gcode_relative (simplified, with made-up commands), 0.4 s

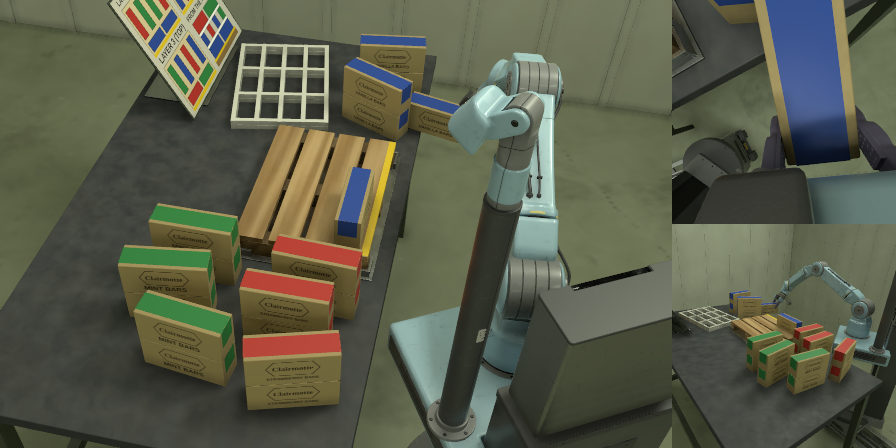R 714 -181 787, 34 35 -87, 72 -69 0, 57. Base. Camera -735 663 2072, 66 -24 -71, -31 -95 3

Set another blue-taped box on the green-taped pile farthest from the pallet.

G91 G1 X7.3 Y-17.4 Z-0.1 A0.2 B0.0 C0.6 S47.2
